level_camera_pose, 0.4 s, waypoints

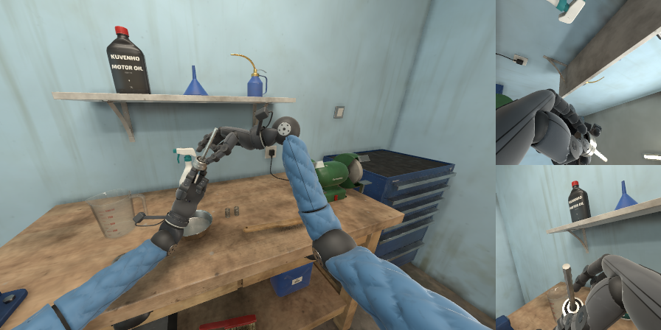R -114 121 440, -76 57 -30, -54 -31 78, 20, tips 17 21 124, 26 71 125, 6 44 74, -13 41 66. L -148 168 440, 40 -91 -14, -21 6 -98, 7, tips 17 -35 123, 24 -57 124, 6 -61 124, -14 -43 57. Head -20 19. Camera 1324, 0 33 94, 100 0 0
R471530360424557470446469578020t500500500i500500500m500500500r500500500 L463542360540409486479506402007t500500500i500500500m500500500r500500500 E500500

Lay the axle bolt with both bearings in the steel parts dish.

R472531360420529448442479579013t500505500i500494500r500500499 L463542360540409486479506402000t502479492i500508497m500514493r500501500
